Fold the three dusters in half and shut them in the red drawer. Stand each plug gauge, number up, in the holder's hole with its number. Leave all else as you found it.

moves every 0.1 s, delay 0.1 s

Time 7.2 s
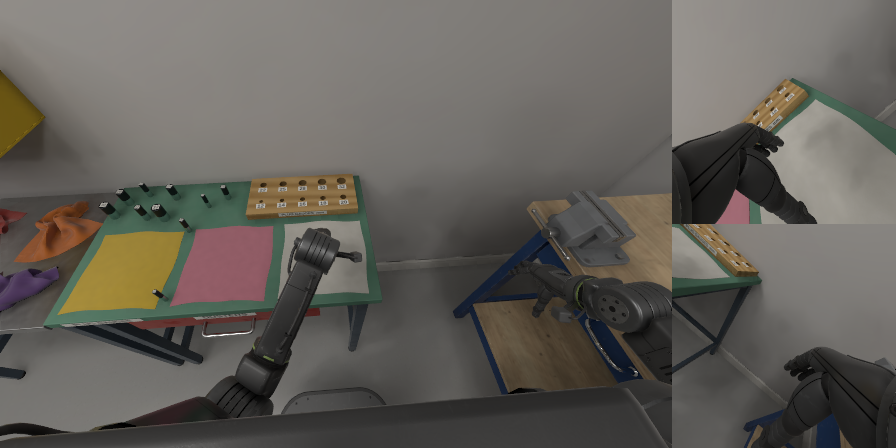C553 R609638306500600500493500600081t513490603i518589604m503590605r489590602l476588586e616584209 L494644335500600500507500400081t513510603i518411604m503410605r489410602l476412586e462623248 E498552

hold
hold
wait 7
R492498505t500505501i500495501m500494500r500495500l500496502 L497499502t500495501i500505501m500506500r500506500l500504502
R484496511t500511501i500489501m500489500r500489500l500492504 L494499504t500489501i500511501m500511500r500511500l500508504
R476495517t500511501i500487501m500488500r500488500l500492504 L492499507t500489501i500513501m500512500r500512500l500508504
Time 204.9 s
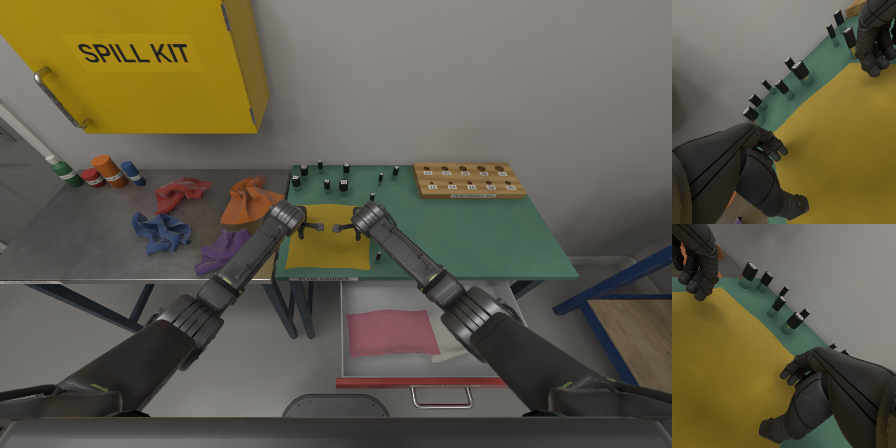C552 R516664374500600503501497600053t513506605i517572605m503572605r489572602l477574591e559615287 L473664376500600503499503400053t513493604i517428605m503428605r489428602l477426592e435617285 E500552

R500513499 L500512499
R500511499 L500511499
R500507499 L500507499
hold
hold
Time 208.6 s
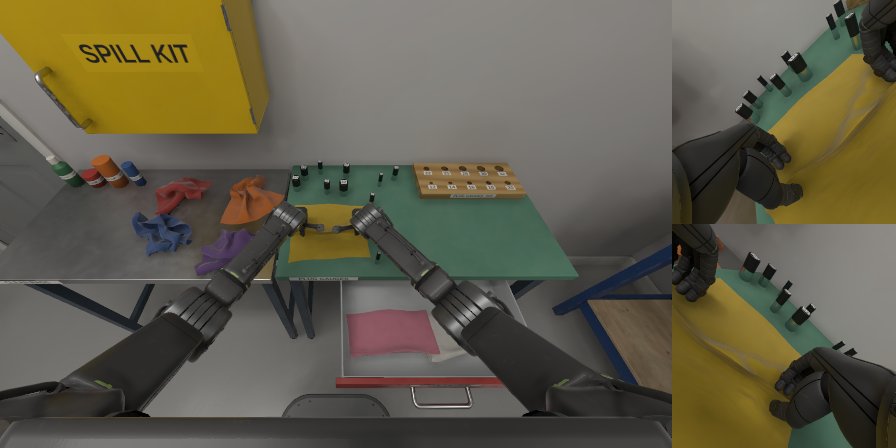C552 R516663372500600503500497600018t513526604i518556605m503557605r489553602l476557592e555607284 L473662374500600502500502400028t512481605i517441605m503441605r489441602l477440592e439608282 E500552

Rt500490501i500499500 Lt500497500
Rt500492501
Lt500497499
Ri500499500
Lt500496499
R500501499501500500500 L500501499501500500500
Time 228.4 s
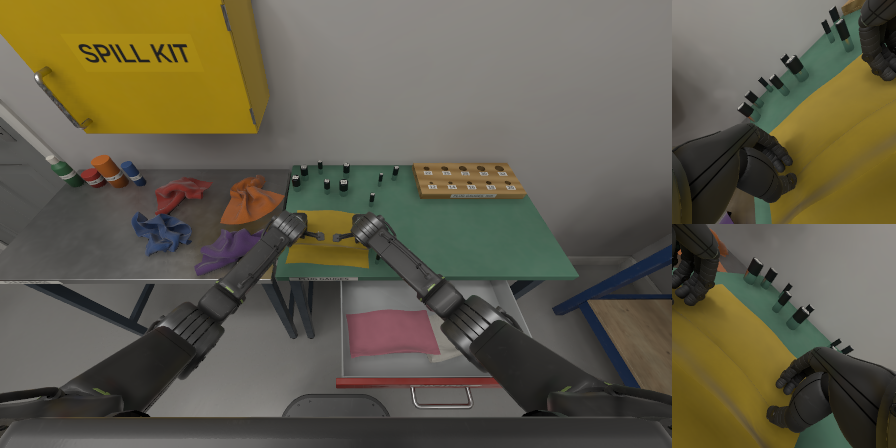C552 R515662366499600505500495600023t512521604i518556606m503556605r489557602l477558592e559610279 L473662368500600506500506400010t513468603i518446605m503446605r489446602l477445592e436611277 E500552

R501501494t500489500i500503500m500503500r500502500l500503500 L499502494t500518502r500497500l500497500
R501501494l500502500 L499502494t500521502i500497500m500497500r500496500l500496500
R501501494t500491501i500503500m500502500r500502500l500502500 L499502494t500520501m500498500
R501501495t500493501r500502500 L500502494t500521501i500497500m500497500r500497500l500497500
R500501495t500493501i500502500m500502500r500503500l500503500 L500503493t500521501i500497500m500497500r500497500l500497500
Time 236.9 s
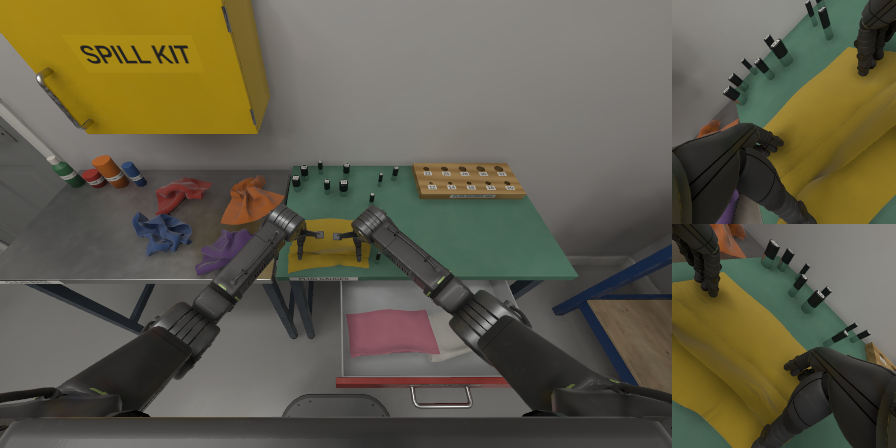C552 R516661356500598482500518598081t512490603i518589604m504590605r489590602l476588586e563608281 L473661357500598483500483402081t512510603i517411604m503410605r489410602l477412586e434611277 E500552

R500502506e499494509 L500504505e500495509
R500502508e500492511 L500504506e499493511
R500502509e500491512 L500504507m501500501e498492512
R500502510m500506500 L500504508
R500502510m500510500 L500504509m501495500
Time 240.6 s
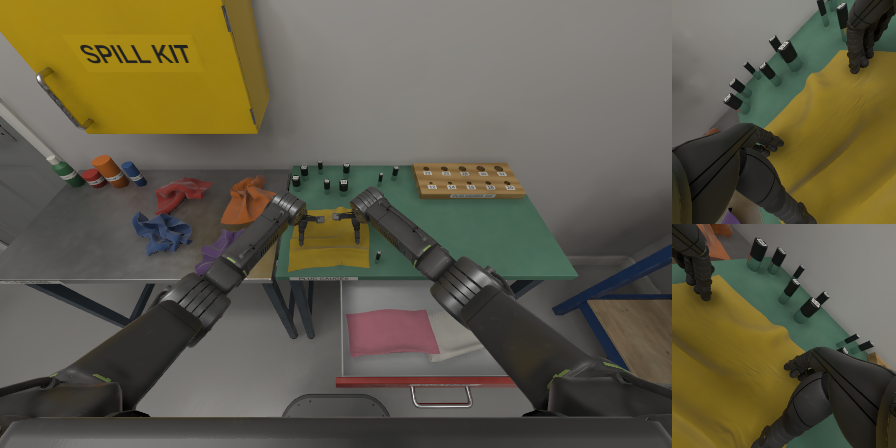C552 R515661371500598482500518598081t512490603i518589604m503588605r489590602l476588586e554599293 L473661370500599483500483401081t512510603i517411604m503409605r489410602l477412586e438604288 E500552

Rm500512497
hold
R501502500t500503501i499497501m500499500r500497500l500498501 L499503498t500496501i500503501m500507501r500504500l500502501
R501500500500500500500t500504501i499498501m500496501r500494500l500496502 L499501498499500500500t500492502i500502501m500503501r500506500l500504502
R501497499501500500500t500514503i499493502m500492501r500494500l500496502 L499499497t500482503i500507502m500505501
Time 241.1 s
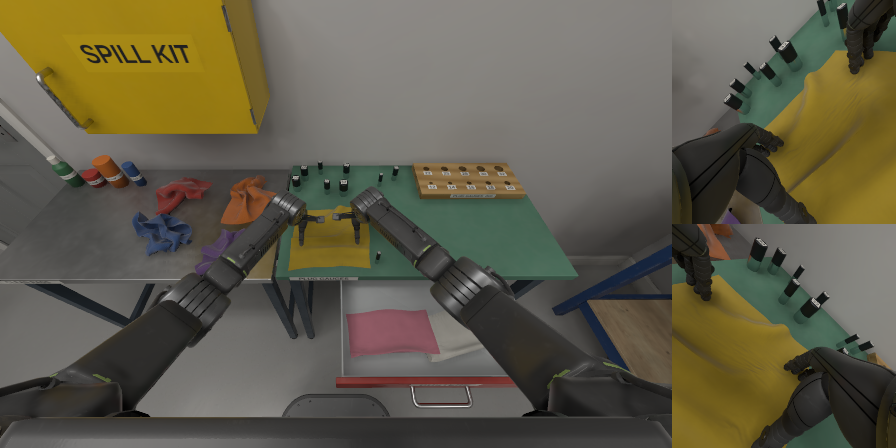C552 R515661371500598482500518598081t512490603i518588605m503593604r489589603l476587586e554599293 L473661370500599483500483401081t512509604i517411604m503410605r489411602l477413586e438604288 E500552

R501494498t500503501i500499500m500497501r500498500l500499501 L500496497501500500500t500498501i500502501m500501501r500502500l500501501
R501491497502500500500t500511502i500496501m500495501r500498500l500498501 L500493497t500492501i500505501m500504501r500502500l500501501
R500489497503500500500t500495499i501503499r500502500l500502499 L500490497503500500500t500509498i500497499m500503500r500499500l500498499
R500489497504500500500t500502500i500503499m500498500r500498500l500499501 L500489497503500500500t500502500m500501500r500501500l500501501
R500492496504500500500t500510501i500499500m500497500 L500491497504500500500t500492500i500501500m500502500r500502500
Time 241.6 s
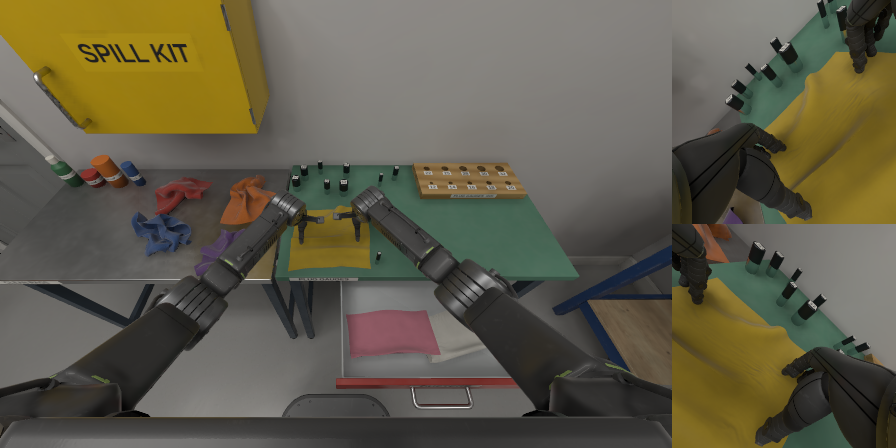C552 R516659370500599483500517599071t513500606i517580607m503587606r489584603l476583588e556600290 L473660368500599484500484401070t513498606i517419607m503412606r489416602l477416588e437605285 E500552

R501494496504500500500t500501499i500501499m500496500r500495500 L500494496504500500500t500497499i500500499m500505500r500506500l500505502
R500497495505500500500t500504499i500496499m500491500r500491500l500494502 L500497496505500500500t500494499i500505499m500510500r500510500l500509503
R500498494505500500500t500502498m500489500r500489500l500490503 L500499495505500500500t500496499m500511500r500512500l500507503
R500500493505500500500t500506499m500489500r500490500 L500500495505500500500t500498500m500512500r500505500l500508502
R500501493505500500500t500501500i500495499m500495500r500496500l500495500 L500500494505500500500t500497500i501505499m500505500r500505500
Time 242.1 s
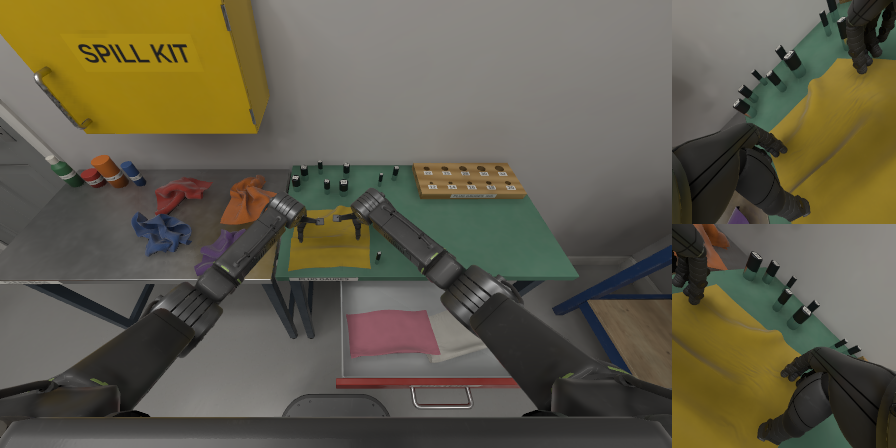C552 R516657369500599490500510599059t513505605i517576607m503578606r489575603l477576591e559602288 L473657367499599489500489401059t513495605i517424607m503422606r489426602l477424591e435606283 E500552

R500500494505500500500t500503500i500493499m500495500r500498500l500500499 L501501494505500500500t500497500i500502500m500505500
R500500494505500500500t500509499i500498500m500498499l500502499 L501501495505500500500t500498500i500503500m500503500
R500500494505500500500t501522497i500494500m500494499l499503498 L500501495505500500500t500498500i500503500
R500501494504500500500t500499500i500499500m500499500l499503498 L500500495505500500500
R500501495504500500500t500493500l499502499 Lt500501500i500499500
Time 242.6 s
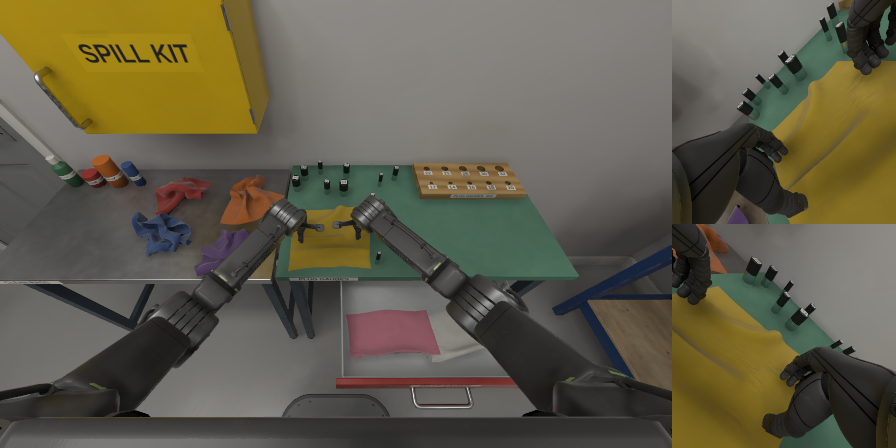C552 R516664373500600496501504600041t513516604i517570606m503569605r489570603l478568593e561612290 L473665372499600496499496400050t513492605i517428606m503430606r489430602l477429592e433616286 E500552

R500501495503500500500l499503498 L500500497504500500500t501488498i500504499m500504499
Rl499503498 L500500497t500499500i500501500m500501500
Rl499503498 Lt500490499i500506500m500503500
R500499499501500501500l499503498 Lt499505500i500499500m500498500
Rl499503498 Li500499500
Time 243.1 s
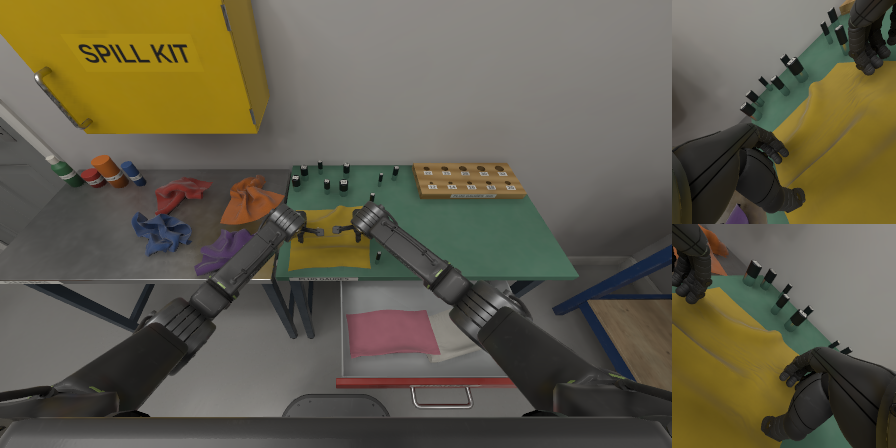C552 R516657366500600500500500600047t513510604i517569606m503569605r489570603l478568593e563606284 L473658365499600500500500400041t513486604i518432606m503433605r489431602l477429592e432610278 E500552

Rl499503498 Lt500506500
Rl499503498
R501499499500500500500t500501501r500498500l499504498 Lt500499500r500502500l500502500
R501500499499500500500t500507500i500497500m500498500l499501498 L500500500499500500500t500493500i500503500m500502500
R500501500498500500500t500502500i500498500l500505498 L500501501497500500500t500499500i500502500
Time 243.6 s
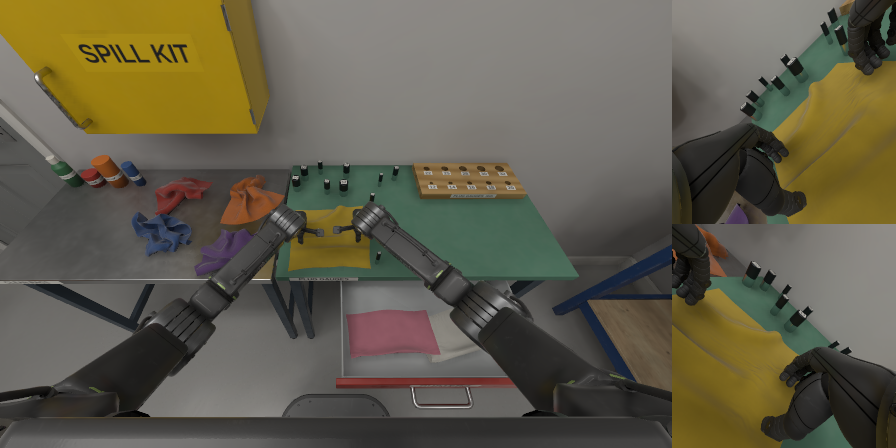C552 R516657366499600500500500600047t513510604i517569606m503569605r489570603l477568593e563606284 L473658365499600500500500400046t513490604i518431606m503431605r489431602l477429592e432610278 E500552

R500502501496500500500t500509499i500496499m500497499l500500498 L500502501496500500500t500494500i500503500
R500502501495500500500t500498500i501500500m500499500l500500499 L500503501495500500500t500503500i500500499
R500503501495500500500 L500503501495500500500i500499500
R500503501494500500500 L500502502495500500500i500499500
R500503501494500499500 L500502502494500500500
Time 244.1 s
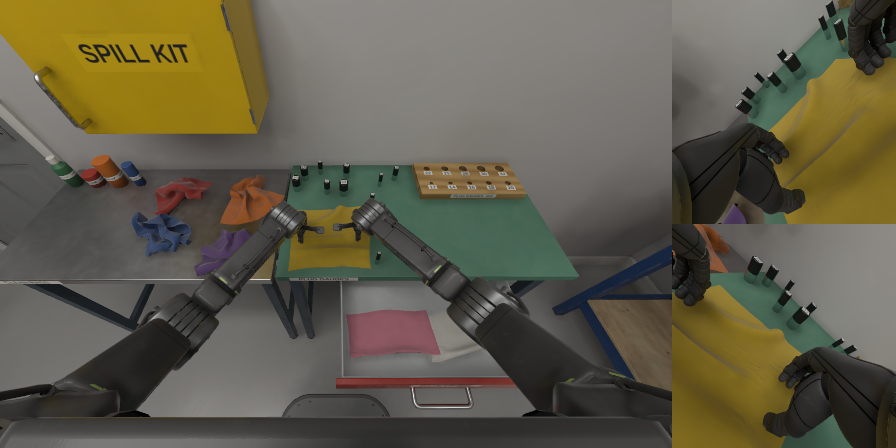C552 R516658367499600495500505600042t513513604i518567605m503567605r489568603l477569591e562605285 L473659366499600495500495400042t512488604i518433605m503433605r489432602l477431592e433609279 E500552

R500503501494500499500 L500503502495500500500
R500505501 L500505501495500500500
R500507500497500500500 L500506501
R500508499 L500507500
R501508499 L500508499499500500500
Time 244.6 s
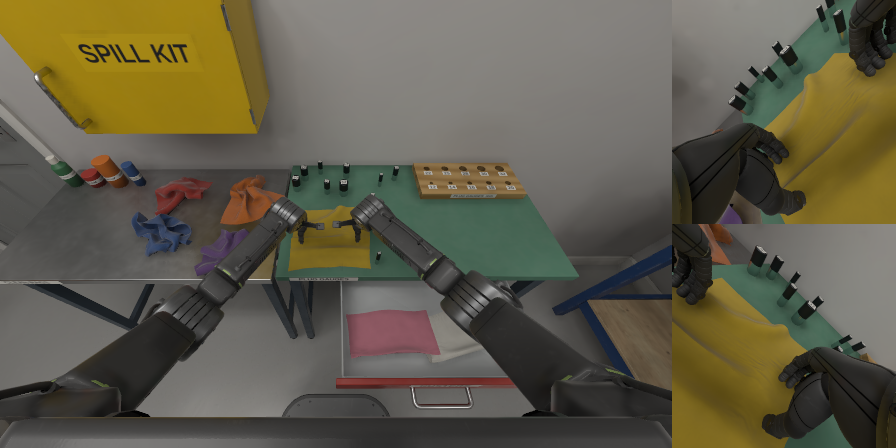C552 R516668372500599488501512599043t513512604i518567606m503567605r489568603l477569591e559610292 L473668372500599489499489401043t512489604i518433605m503433605r489432602l477431592e435614288 E500552

hold
L500503499
R500502499
Ri499500500
hold
Rm500501500
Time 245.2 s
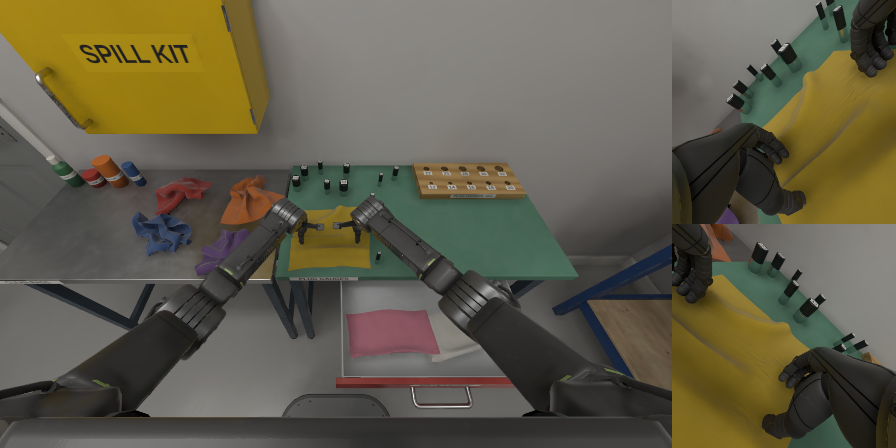C552 R516662368500599489500511599043t513512604i518567605m503567605r489568603l477569591e558603288 L473662367500599489500489401043t512489604i517433605m503433605r489432602l477431592e436607283 E500552

hold
L500503500
R501501501 L500503502m500499501
L500503504
R501501502 L500502505i500498501m500498501
R500501503 L500502506m500496501
R500501503 L500502507i501495501
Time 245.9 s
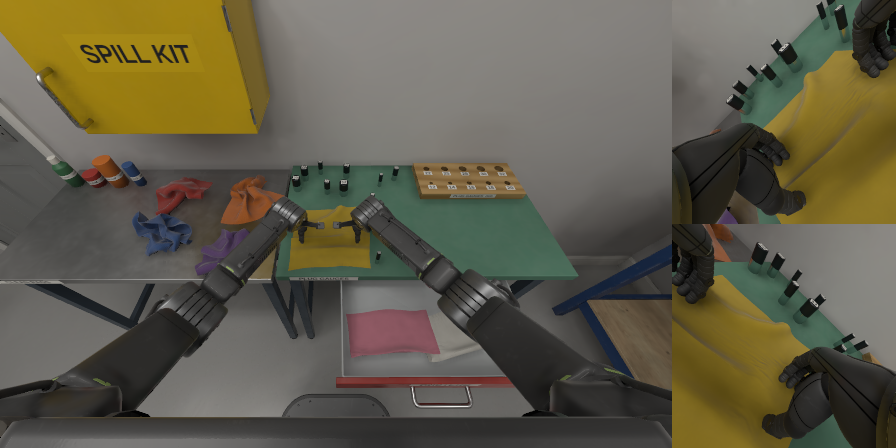C552 R516669374499599489501511599042t513512604i518566605m503567605r489568603l477569591e557610293 L473669374500599489499489401040t512489604i517436605m503436605r489432602l477431592e437614290 E500552

R501501503 L500502507i501493500m500495501
R501501503i500503500 L499502507i501491500m500494501
Ri500504500 Li500490500
Ri500505500m500502500 Li500490500m500493501
Lm500492501
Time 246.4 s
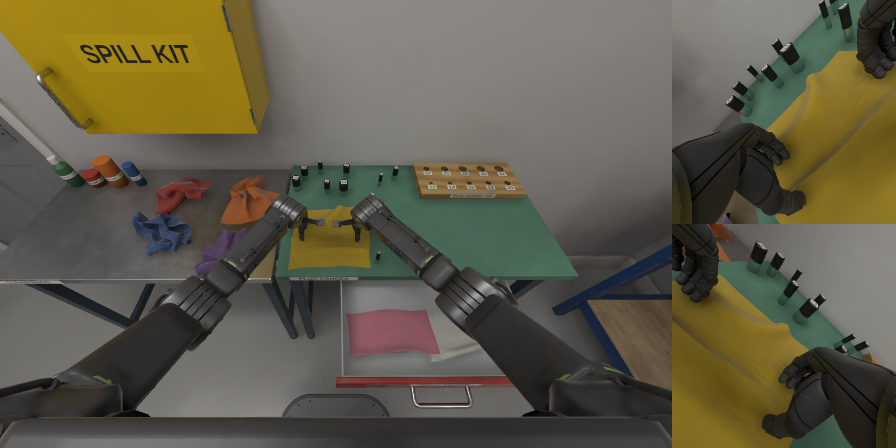C552 R516662370500599488500512599041t513512604i517565605m503566605r489568603l477569591e557602289 L473662371500599488500488401041t512489604i518436605m503435605r489432602l477431592e438605286 E500552

Ri500505500m500503501 Li500491501
Ri500505500 Li500492501m500493501
Ri500505500 Li500492501m500493501
L500503500
hold
R500500500500500500500 L500502500500500500500i500491500
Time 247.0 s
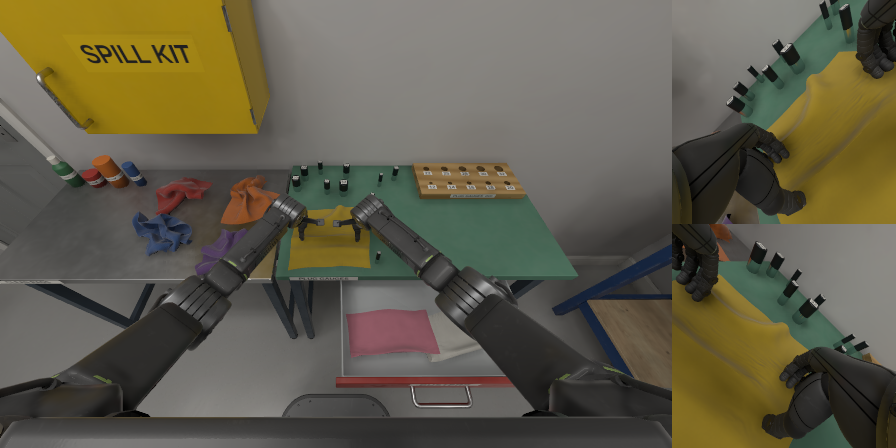C552 R516662370500599488500512599043t513512604i517568605m504567605r489568603l477569591e557602290 L473662371500599489500489401044t512489604i518434606m504431605r489432602l477431592e439605287 E500552

R500499500501500500500i501502501m500503501 L500501500501500500500m500496501
R500497499502500500500 L500500499502500500500
R500496499503500500500 L500498498503500500500m500497501
R500495498504500500500i500499500 L500497497503500500500
R500494497505500500500m500499500 L500496495504500500500m499498501
R500495495505500500500i499497499m500498499e509502496 L499496493504500500500i500504499m500500501
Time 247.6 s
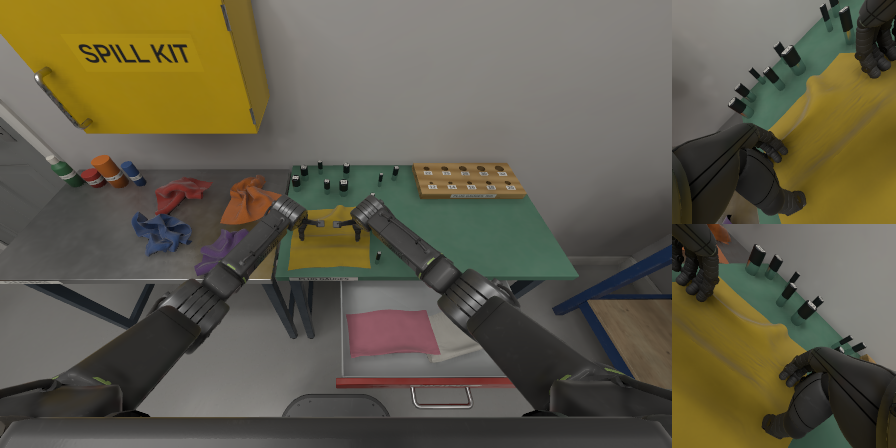C552 R516662369500600490500510600046t513512604i518570606m504569606r489568603l477569591e558603288 L473662371500600491500491400048t512489604i518427606m503430606r489432602l477431592e437606284 E500552

R500497494505500500500 L500497490505500500500i500507500m500503499
R500498494505500500500i500499500 L500498489505500500500m500504499
R500500494505500500500 L500500489505500500500m500503499
R500502495504500500500 L500501490504500500500i500502500
R500504496 L500504493i500501500
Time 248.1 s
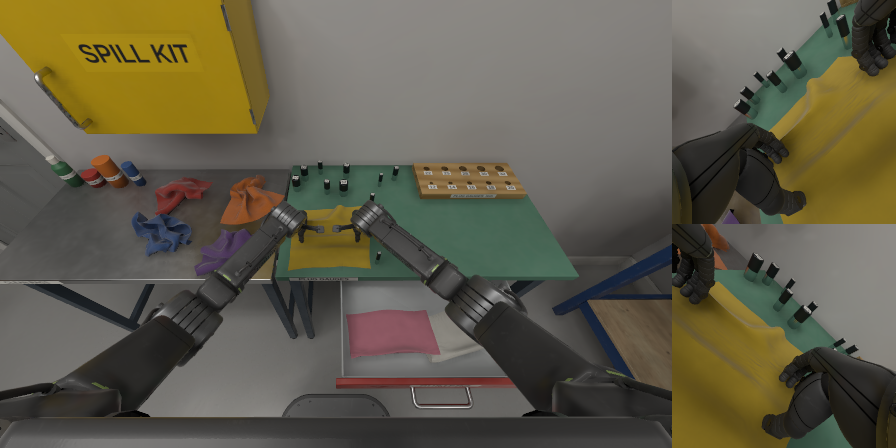C552 R516660368500600497500503600043t513512604i518567605m504567605r489568603l477569591e561605285 L473661368500600497500497400044t512489604i518432606m503432605r489432602l477431592e435609280 E500552

R500506497 L501505495
R501508498 L500507497501500500500
R500507499 L500506498e500499502
hold
hold
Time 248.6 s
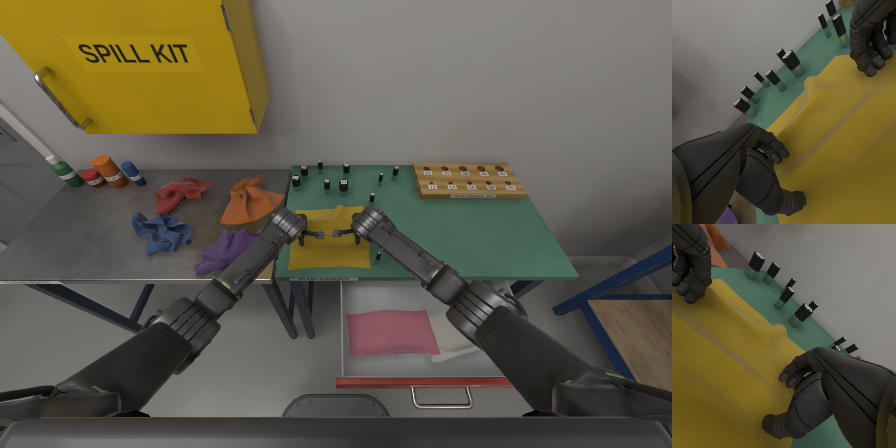C552 R516663367500600499500501600043t513512604i518567605m504567605r489568603l477569591e561606284 L473662366500600500500500400044t512489604i518433605m503432605r489432602l477431592e434610278 E500552

L500503499
hold
Lm500501500
hold
Rt500505500i500497500m500499500r500495500l500495500 Lt501495500i500503500r500505500l500504500
Rt501516498i500492499m500496500r500494500l500494500 Lt501483498i500509499m500504500r500506500l500505500
Rt502526494i500486498m500493499 Lt502473494i500514498m500507499l500505500
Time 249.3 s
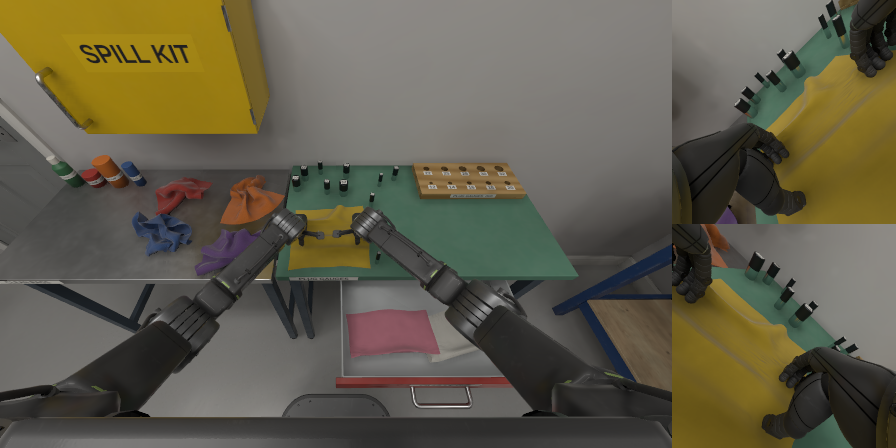C552 R515663368500600500500500600043t513512604i518567605m503567605r489567603l477568591e561606285 L473663367500600500500500400044t512489604i517433605m503432605r489433602l477432592e433610279 E500552

Rt502523494i500486498m500492499r500495500l500496500 Lt503472492i500516497m501509498r500503500l500503500
Rt499490502i500503501m500498501r500501500l500502500 Lt502482494i500512497m501511498r500505500l500505500
Lt500498500i500504499m500510499r500507500l500507500
Lt499508504i500499501m500507500r500506500
R501501498i500505500 Lt499510505i500498502m500504501r500505500l500505500
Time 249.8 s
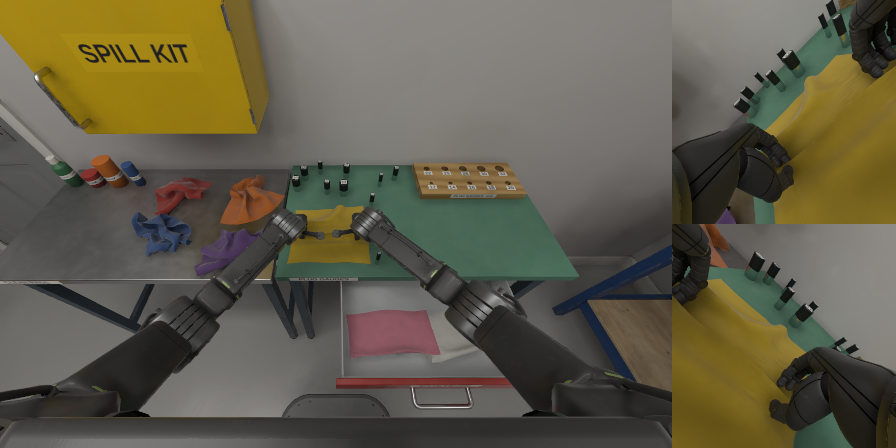C552 R515663367500600500500500600021t513528603i518558605m503563605r489562603l477564592e561606284 L473663367500600500500500400005t515461598i518449603m504438604r489441602l477439592e434610278 E500552

Rt500496500 Lt498516505i500493503m500501502r500501500l500501500
R500500499500500500500 L500500499500500500500t499518503i500487502m500495502r500492500l500491500
Rt500497500 Li500485501l500491500
Rt500499500i500499500 Lt500511500i500486500m500494500r500492500l500492500
R500500500 L500501500t500509501i500490500m500494501
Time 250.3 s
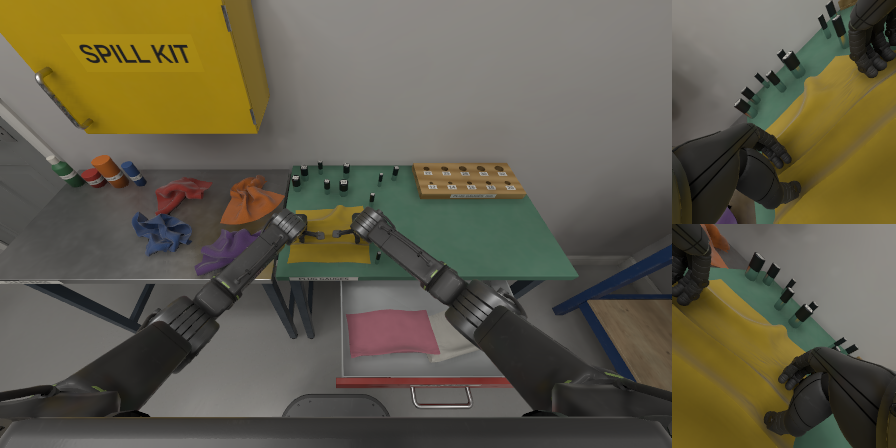C552 R515663368500600500500500600037t512515605i518564605m503564606r489564603l477566591e561606285 L473663367500600501500501400028t513480604i517440605m503439605r489440603l477437592e433610279 E500552

Rt500501500m500499499 Li500494500
Rm500499499l500499500 Lt500507501i500497500m500496501l500500499
R500499499 Lt500506500i500503500l500501500
L499500498499500500500t500499500i500501500m500499500r500503500l500502500
R501498499499500500500t501501500 L499499498t501491499i500504500m500502500l500503500
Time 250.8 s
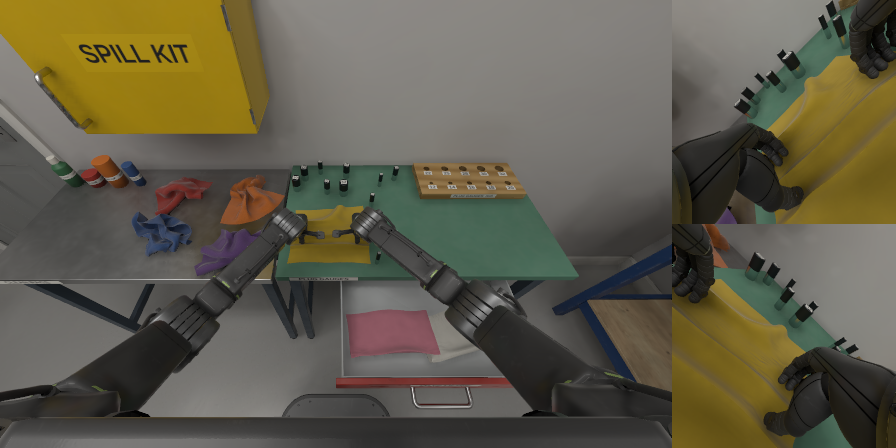C552 R515663367500600500500500600037t512514605i518563605m503563605r489564603l477565591e561606285 L473662367500600500500500400039t513484604i517431605m503436605r489436603l477435592e434610279 E500552

R501498499t500501500 L499498498t501484497i500506499m500504499
R500497499 Lt501485496i500507499m500505499
Lt499507501i500501500m500501500r500499500l500498500
R500498498 Li500500501m500498501r500497500
Li500499501m500497501
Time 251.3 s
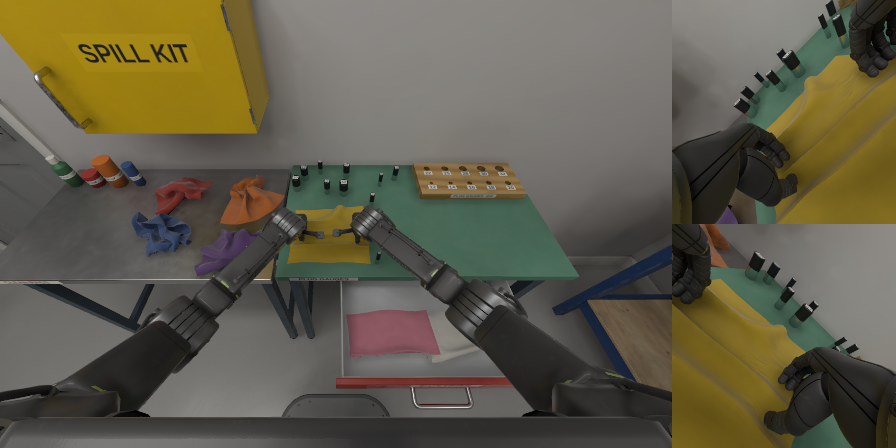C552 R515662367500600499500501600036t512515605i518563605m503563605r489564603l477565591e561605284 L473662366500600500500500400021t513472602i517438604m503440604r489439602l477437592e433610278 E500552

hold
Lt500502500
hold
Rt500502500i500498500m500498500r500498500l500499500 Lt500499500r500502500l500502500
Rt500504499m500500501 Li500502500m500502500l500501500
Rt500502500m500499500r500497500l500497500 Lt500497500i500503500m500503500r500503500l500503500
Rt500502500 Lt501496500m500501500r500505500l500505500
Rt501506499i500497499m500498499 L500499498t501491498i500504499m500502499r500506500l500505500
